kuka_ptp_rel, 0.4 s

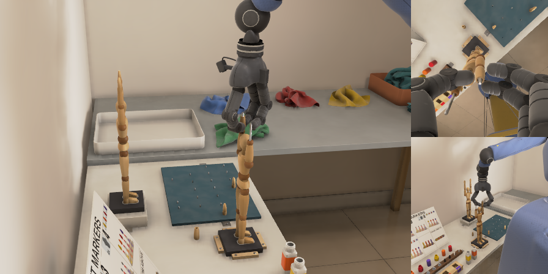R joints 132 19 -113 114 -66 32 -62, 640 14 303, 1 1 -100, -41 -91 -1, 15, tips 0 -20 159, 15 20 160, -15 14 159. Torso joints 565. Camera 471 1027 709, 23 -89 -39, -97 -26 2

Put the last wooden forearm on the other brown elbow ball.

PTP_REL {A1 0.48, A2 -0.07, A3 -0.02, A4 -0.23, A5 -0.02, A6 0.55, A7 -0.15}
GRIP(16.4)
SET_middle({middle_x 0.0, middle_y 1.0, middle_z 0.1})
